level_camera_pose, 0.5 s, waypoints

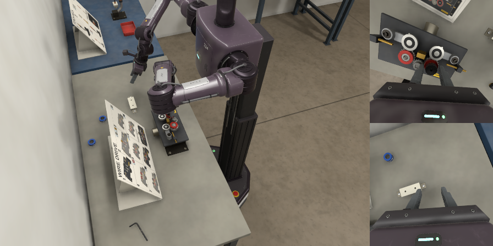R -296 1104 1231, -44 90 -4, -9 0 100, 51. L -82 1115 986, 0 100 1, -58 -1 82, 38. Base. Camera 1224, 0 77 63, 100 0 0
R426776558456590496491500600051 L479779497500600501442499582038 B500500500

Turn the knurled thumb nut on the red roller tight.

L479779497500600501402501479038
